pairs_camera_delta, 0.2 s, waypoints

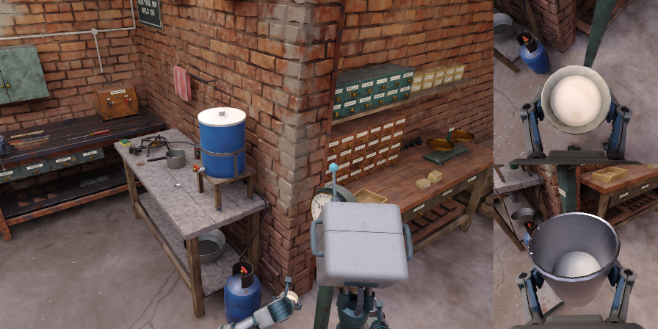R 459 567 1362, -1 -11 99, 100 -2 1, 77. L 169 554 1417, 26 24 94, 94 17 -30, 71. Base. Camera 1313, -1 -88 -48

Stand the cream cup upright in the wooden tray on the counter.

R: position x=-1 y=-1 z=+0 rotation rx=+0.0 ry=+0.1 rz=-0.1 grip=-9 | L: position x=-1 y=+0 z=+0 grip=-6 | base forward=+0 left=-35 turn_left=+1.5
